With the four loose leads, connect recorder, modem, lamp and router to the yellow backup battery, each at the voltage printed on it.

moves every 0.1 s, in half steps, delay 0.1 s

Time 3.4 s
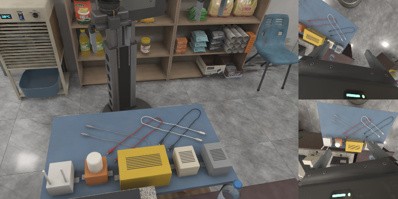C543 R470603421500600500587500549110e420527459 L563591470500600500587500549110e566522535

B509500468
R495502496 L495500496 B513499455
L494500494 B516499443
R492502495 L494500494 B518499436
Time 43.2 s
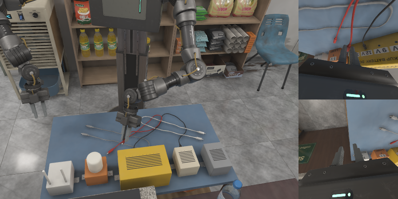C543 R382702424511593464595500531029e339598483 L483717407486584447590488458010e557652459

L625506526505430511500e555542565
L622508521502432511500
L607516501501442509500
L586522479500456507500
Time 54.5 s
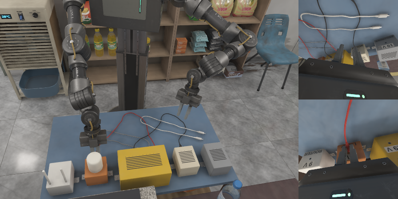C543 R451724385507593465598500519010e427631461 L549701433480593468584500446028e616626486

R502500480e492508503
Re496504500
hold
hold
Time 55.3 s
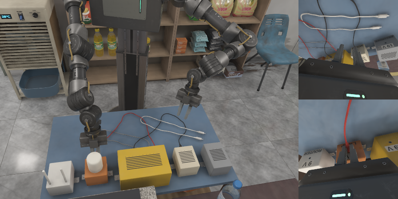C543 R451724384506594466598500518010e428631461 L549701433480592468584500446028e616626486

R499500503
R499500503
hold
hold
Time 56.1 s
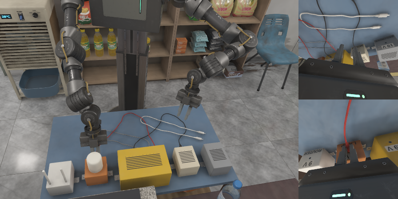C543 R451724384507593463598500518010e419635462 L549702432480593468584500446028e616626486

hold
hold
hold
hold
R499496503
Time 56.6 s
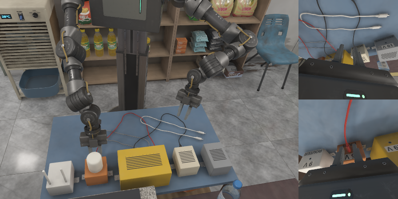C543 R451724385507593464598499518026e419635462 L549702432480593468584500446028e616626486

R499492510
R494482525500502500500
R487470543500506500500
R479464560500524500500
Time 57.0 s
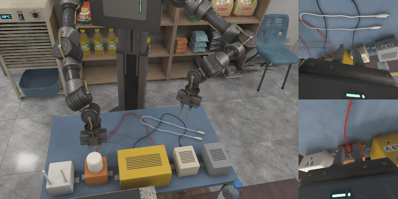C543 R451723387507593464598500517026e413636462 L549702432480593468584500446028e616626486

R474464575501548502500
R470472573500568500500
R469482564500580500500
R469496552501586502500
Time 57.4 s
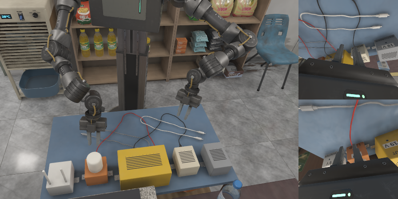C543 R446716400497593463600500491026e400644468 L549702432480593468584500446028e616626486

R473502543501586502500e552544534
R473508540501586502500e559550541
R472510541501586502500e556552548
R473510543501586502500
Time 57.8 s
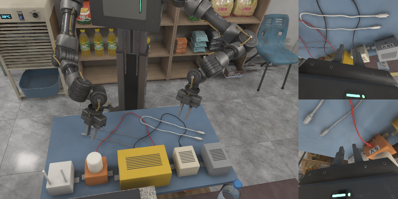C543 R440715408478593471579500439026e408653475 L549702432480593468584500446028e616626486

R473508543501586502500
R472510541501586502500
R473512540501584502500e517526532
R475516539499580503500e507526531
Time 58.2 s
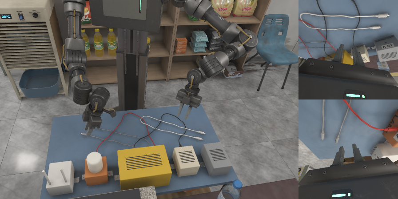C543 R435717416465593488532500405026e416660482 L549702432480593468584500446028e616626486

R478522537499572503500e502520525
R484526527498556501500e497512514
R490528514500532500500
R496522505500512500500
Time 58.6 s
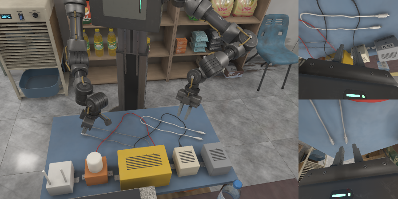C543 R430721423463593506484500401026e416664486 L549702432480593468584500446028e616626486

R498512501
hold
hold
hold
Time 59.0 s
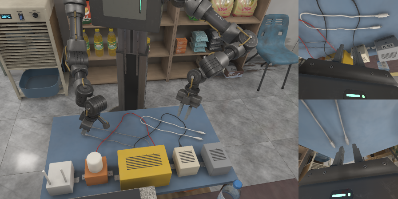C543 R430724423463593509478501402026e416664486 L549702432480593468584500446028e616626486

R500506500
R501514502
R501522502
R499528503500502500497
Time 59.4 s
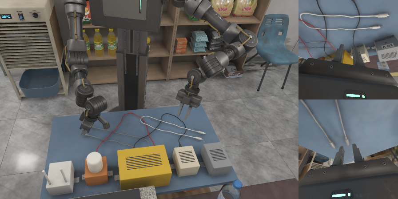C543 R430725424463593508479501402026e416663486 L549702432480593468584500446028e616626486

R498532501
R498532501
R500526500
R499516503
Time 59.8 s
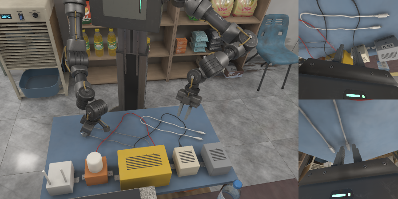C543 R430731424463593509478501402023e416663485 L549702432480593468584500446028e616626486

R501508502497500499500
hold
hold
R500500500500500500477
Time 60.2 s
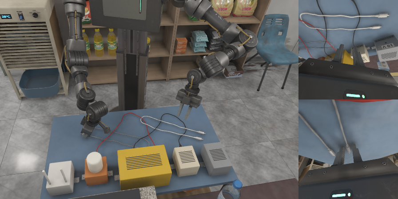C543 R430733424463593508478500402023e416663485 L549702432480593468584500446028e616626486

hold
hold
hold
hold
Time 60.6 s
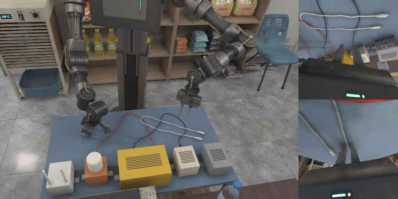C543 R430733424463593508478500402011e416663485 L549702432480593468584500446028e616626486

hold
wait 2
R500490500
R497478499500498500500
R495456496500490500500
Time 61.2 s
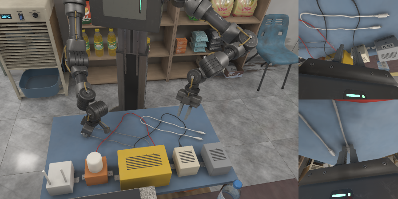C543 R430733424463593508478500402011e416663485 L549702432480593468584500446028e616626486

R491442489500478500500
R486444478500456500500
R477458467502436499500
R474476462503422501500
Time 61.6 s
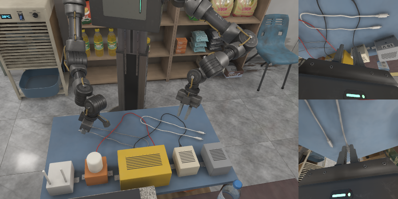C543 R428723422463593502493499400011e413664487 L549702432480593468584500446028e616626486

R472488459500420500500
R474498459500420500500e447490491
R474498459500420500500e441484485
R474498459500420500500e434476482
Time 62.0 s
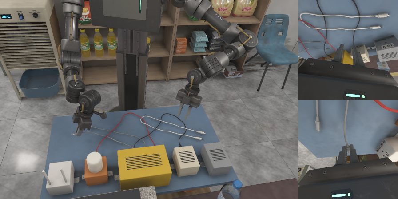C543 R423720414466593483544500410011e405664487 L549702432480593468584500446028e616626486

R474498462501420497500e428472484
R474498462501422497500e424464481
R474498462501422497500
R474500459502420499500
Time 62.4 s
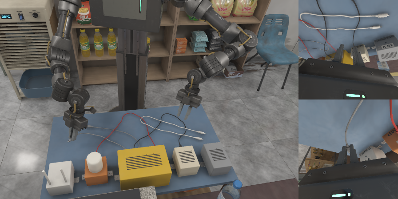C543 R418719406480593468584500447011e391658483 L549702432480593468584500446028e616626486

R476502454502420499500
R482508441499426498500
R486514429499434498500
R493518429499456498500
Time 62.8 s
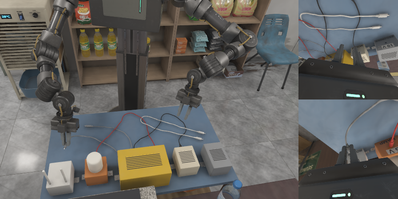C543 R414720398499593463600500497011e381649478 L549702432480593468584500446028e616626486

R501518438499476498500
R506516456
R505510471
R502504485
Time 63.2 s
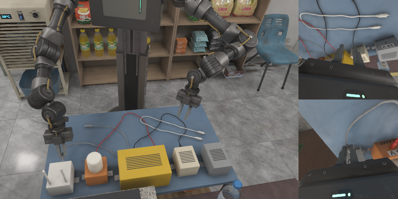C543 R413724386508593464598499519011e389641468 L549702432480593468584500446028e616626486

hold
hold
R502500499
hold
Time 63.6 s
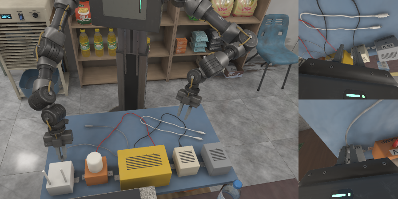C543 R414724384507593464598499518011e392640467 L549702432480593468584500446028e616626486

hold
hold
hold
R501500494499500503500
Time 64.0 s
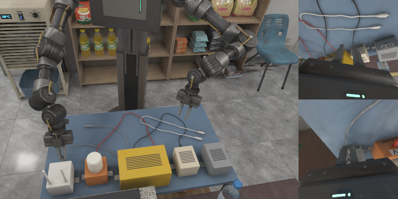C543 R414725383507593464598499518011e392640467 L549702432480593468584500446028e616626486

R503500489
R505498485
R504498483
R504498483
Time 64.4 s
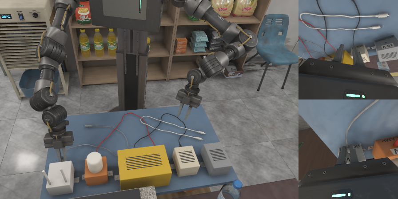C543 R414724381506593463598500518011e395638465 L549702432480593468584500446028e616626486

R503498482
R502498477497500499500
R504498476
R507498474496500500500e526492493
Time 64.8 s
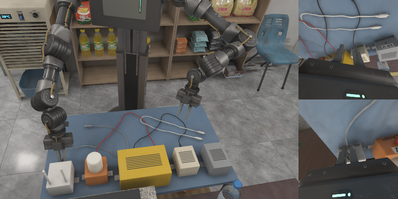C543 R415724380507593464598500518011e404633461 L549701433480593468584500446028e616626486

R505500478e505510504
Re495516508
hold
L501504494
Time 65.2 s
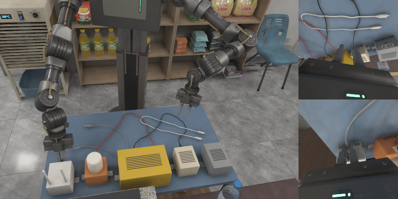C543 R415724379506593465598501518011e406633461 L549701433480592468584500446028e616626486

hold
hold
R500498486e481520512
R500498496e462534522
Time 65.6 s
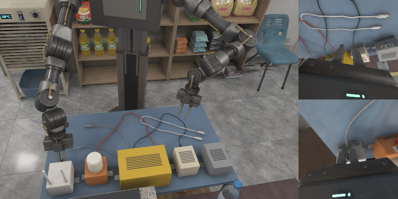C543 R415725379506593465598501518011e406633461 L549701433480592468584500446028e616626486

R500500500e459536526
R500500504497500499500e475526520
Re490516511
hold
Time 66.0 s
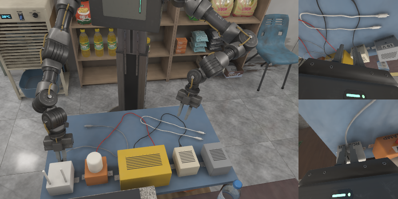C543 R415725379506593463598501518011e400639465 L549702432480593468584500447028e616626486

R499500503 L498498501
hold
hold
R500500504500500500515 L501500502
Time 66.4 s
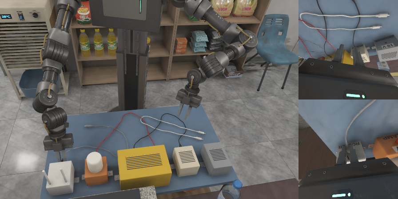C543 R415725379506593463598501518011e400640465 L549702432480593468584500446028e616626486

hold
R500500504
hold
hold
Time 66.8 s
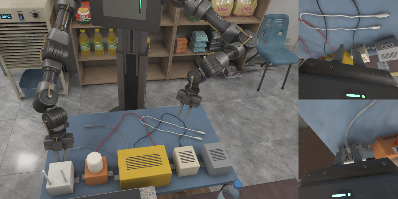C543 R415725379506593463598501518026e399640466 L549702432480593468584500446028e616626486

hold
R498498501 L493502500
R498492508 L479504501500504500500
R493482523502500499500 L453506504500510500500
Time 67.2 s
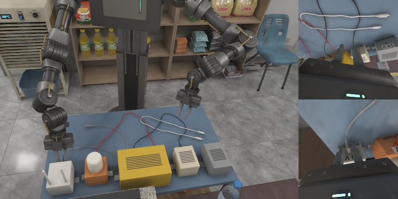C543 R415724379506593463598501518026e399641466 L548702432480593468584500446028e616627486

R488470541 L422510504500518500500
R477458562501498497503 L393514506500524500500
R465450579501496497500 L374516506500528500500
R446448591499494498500 L362518509500532500500
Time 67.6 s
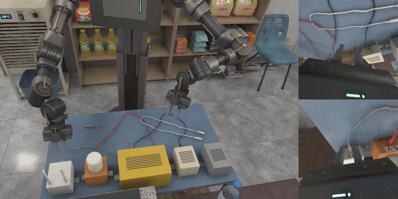C543 R412718388507593463598500519026e388647473 L532704433476593471577500436028e608633479

R430452598500492500500 L359518508500532500500
R416458603502490499500 L359520508500532500500
R406460602502488499500e394490569 L359520508499532498500
R409464595502488499500e379464564 L359520508499532498500
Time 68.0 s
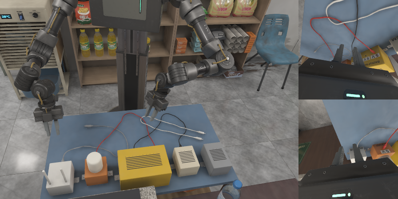C543 R398708407509592463597500524029e372654488 L505708434470593477561500421028e588643468

R419470586503490501500e381444558 L359518508500532500500
R439478569503492501500e404444546 L359518508500532500500
R461484543502494499500e432452531 L361518507500532500500
R480492524e460468516 L361520507500530500500
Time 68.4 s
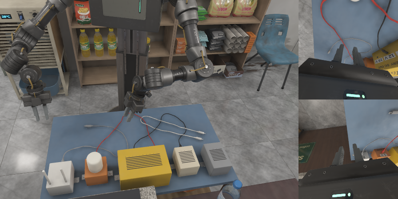C543 R384703422511593464595501530029e350646500 L477712436466593484542500409028e565649459

R492496510 L362520506500530500500
L361520507500532500500e370488485
L362518509500532500500e368480489
L377520507500528500500e377480499
